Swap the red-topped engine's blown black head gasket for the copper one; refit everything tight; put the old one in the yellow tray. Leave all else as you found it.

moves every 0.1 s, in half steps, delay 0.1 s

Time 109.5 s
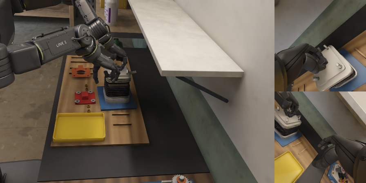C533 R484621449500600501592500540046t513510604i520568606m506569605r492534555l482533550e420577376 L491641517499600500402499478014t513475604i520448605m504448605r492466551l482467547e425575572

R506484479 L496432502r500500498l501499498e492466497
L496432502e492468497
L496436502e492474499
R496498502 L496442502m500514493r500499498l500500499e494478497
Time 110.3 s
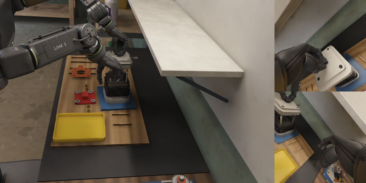C533 R486618445500600500591500541046t513510604i520568606m506569605r492534555l482533550e419577375 L491622517500600500402500478014t513475604i520448605m505448605r492465548l482466544e422566573

hold
hold
hold
hold
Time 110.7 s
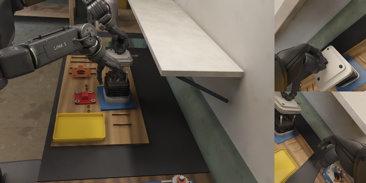C533 R486618445500600500591500541046t513510604i520568606m506569605r492534555l482533550e419577375 L491621517500600500402500478014t513475604i520448605m505448605r492465548l482466544e422566572

hold
hold
L494492503
R494496503
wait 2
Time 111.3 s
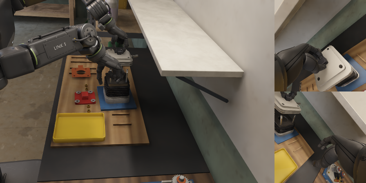C533 R486618445500600500591500541046t513510604i520568606m506569605r492534555l482533550e419577375 L491621517500600500402500478014t513475604i520448605m505448605r492465548l482466544e422566573

hold
L491490527
L486490555
L481490589500500498500e463502567
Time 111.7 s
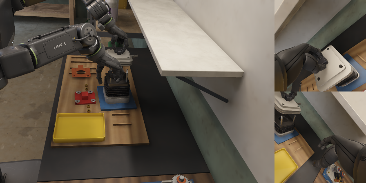C533 R486618445500600500591500541046t513510604i520568606m506569605r492534555l482533550e419577375 L491621519500600500402500478014t513475604i520448605m505448605r492465548l482466544e420566576

L477492610e452502578
L476492622500500498500e441506584
L475494624500500498500e438510580
L478504620500500496500t502472487m500514492r499499499l500499499e438518574
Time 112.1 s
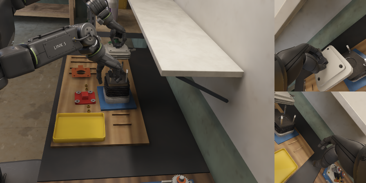C533 R486618445500600500591500541046t513510604i520568606m506569605r492534555l482533550e419577375 L487621542502600500402502478014t513475604i520448605m505448605r492465548l482466544e410567591

L479520610e443524565
L483552589e461536548
L490582563e481548532
L496604538e501550514
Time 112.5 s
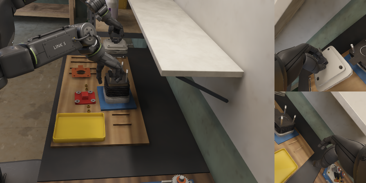C533 R486618446500600500591500541046t513510604i520568606m506569605r492534555l482533550e419577375 L484631559503600500402503478014t512475604i520448605m506448605r491465547l482465543e402573602

L500612522e514556503
L499616514e518558498
L499614512e521556492
L497612510e521558490
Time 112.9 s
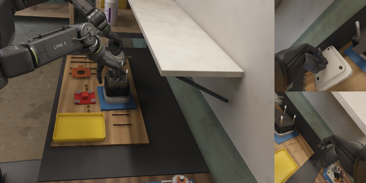C533 R486618445500600500591500541046t513510604i520568606m506569605r492534555l482533550e419577375 L485653563502600500402502478014t512475604i520448605m506448605r491465547l482465543e404584602

L499602510e519554488
L497576506e515542491
L498550504e511530491
L498526500e511520491
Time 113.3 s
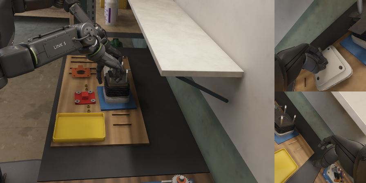C533 R486618446500600500591500541046t513510604i520568606m506569605r492534555l482533550e419577375 L485670565502600500402502478014t512475604i520448605m506448605r491465547l482465543e406592601

Re502494502 L496516500e505514490
Lt504472487r500499500e507506495
L498502500t503478492i498511496m499511495
Lt501492498i499504499m499504499r500500499
